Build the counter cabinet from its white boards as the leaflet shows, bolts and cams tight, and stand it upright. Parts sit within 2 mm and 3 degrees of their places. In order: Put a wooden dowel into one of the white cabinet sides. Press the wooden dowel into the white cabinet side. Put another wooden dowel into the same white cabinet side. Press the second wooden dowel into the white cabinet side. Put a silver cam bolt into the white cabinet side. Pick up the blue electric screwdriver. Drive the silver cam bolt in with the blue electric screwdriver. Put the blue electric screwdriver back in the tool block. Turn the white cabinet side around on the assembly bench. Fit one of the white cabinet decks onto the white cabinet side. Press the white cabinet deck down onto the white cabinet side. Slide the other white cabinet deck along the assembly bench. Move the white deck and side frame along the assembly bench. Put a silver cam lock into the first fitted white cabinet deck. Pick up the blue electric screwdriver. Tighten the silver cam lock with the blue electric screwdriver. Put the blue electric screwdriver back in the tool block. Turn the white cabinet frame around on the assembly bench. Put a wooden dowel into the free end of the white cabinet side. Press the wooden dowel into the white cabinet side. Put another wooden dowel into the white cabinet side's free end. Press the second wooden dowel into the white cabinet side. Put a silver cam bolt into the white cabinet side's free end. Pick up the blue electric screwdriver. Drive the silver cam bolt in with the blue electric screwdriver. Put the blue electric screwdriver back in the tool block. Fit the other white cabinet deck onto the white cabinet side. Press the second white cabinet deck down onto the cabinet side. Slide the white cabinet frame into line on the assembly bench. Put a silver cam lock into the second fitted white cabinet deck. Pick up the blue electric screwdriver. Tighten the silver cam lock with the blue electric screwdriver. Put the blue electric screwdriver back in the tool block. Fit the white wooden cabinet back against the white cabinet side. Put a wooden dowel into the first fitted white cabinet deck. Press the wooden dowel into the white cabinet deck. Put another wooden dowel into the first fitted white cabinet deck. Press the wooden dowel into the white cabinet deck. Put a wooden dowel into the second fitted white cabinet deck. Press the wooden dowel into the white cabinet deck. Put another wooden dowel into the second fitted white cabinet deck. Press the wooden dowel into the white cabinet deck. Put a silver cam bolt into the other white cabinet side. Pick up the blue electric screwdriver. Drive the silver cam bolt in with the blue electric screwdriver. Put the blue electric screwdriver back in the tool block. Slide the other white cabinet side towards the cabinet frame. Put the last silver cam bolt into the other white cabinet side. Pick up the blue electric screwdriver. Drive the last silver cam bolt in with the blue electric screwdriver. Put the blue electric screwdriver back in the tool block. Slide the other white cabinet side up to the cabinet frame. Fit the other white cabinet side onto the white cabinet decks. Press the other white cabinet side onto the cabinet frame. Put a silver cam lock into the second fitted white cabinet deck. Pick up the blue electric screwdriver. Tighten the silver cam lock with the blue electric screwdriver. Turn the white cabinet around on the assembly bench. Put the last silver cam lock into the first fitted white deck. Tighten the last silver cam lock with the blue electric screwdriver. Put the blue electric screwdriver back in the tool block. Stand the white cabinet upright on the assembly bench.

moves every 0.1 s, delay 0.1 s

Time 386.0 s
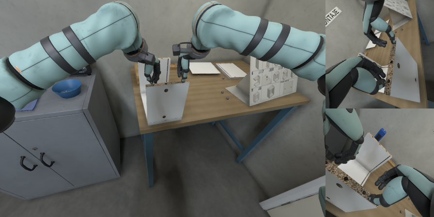C543 R520555362498600499483501599023t512520604i517556605m504555605e593524310 L493557353500600501449501414003t512462600i520446605m505446605e425538293 E486532

R499520503 L499515502t501524505m500499500
R499515505t503500502 L499510504t502523504
R500513504t504508501 L500505503t503518503
R500516502t505515501 Lt503512501
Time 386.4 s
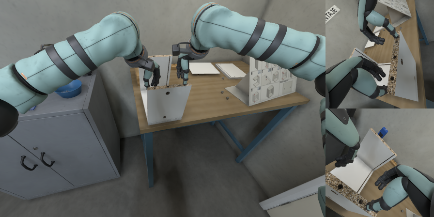C543 R520555362499600496483504598040t510503605i517556605m504555605e592524310 L493561353500600500449500414024t511482605i520446605m505446605e424540292 E486532

R501519499t506522500 Lt504506501
R501519499t507527499 Lt504502500
Rt508532498 Lt503499500
Rt509535496 Lt503497500
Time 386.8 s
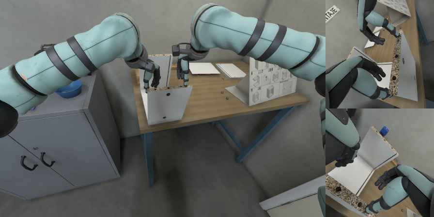C543 R520556361499600496482504598040t509503605i517556605m504555605e592524311 L493561353500600500449500414027t513485606i520446605m505446605e424540293 E486532

Rt510537494 Lt502496500
Rt510539492 Lt503496500
Rt511539490 Lt504497500
R501501502500500500500t512537489 L501500502t506498500
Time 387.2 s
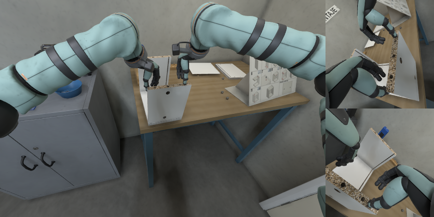C542 R520556362500600496482504598017t511526603i517556605m504555605e592524311 L493561354500600500449500414020t510478605i520446605m505446605e424540293 E486532

Rt510523491 Lt506498500
R500499501t500497502 Lt500498499
Rt495481508 Lt498498499
Rt493478508
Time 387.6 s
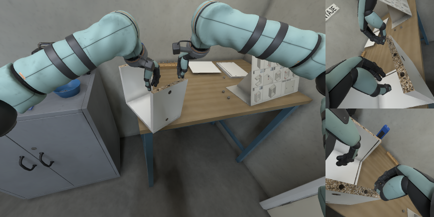C543 R521556360500600494482505598003t518540599i517556605m504555605e592523307 L493560352500600500449500414018t514476605i520446605m505446605e424539290 E486532

R499494495t495483505 L499494495
R499491498502500500500t496487503 L499485497t499500500
R499486499504501500500t498494501 L499476498
R499482497504501500500t499498500 L500472496
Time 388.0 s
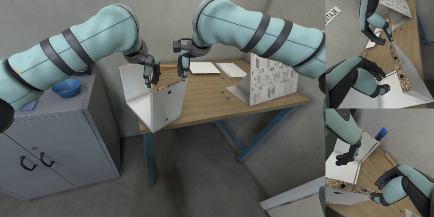C543 R521552360499600498483502598021t513522605i517556605m504555605e592522307 L493554352500600500449500414018t513476604i520446605m505446605e425535291 E486532

R499484496503501500500 L500476495
R499491497502500500500 L499487496501500500500
hold
hold
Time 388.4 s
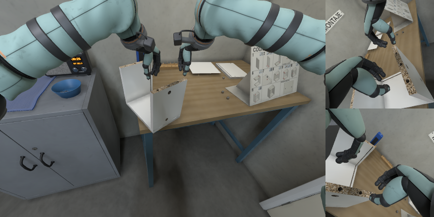C543 R521548360499600501483499599021t512523604i517556605m504555605e592520307 L493548351500600501449501414018t513476604i520446605m505446605e425532291 E486532

hold
hold
hold
R499499497
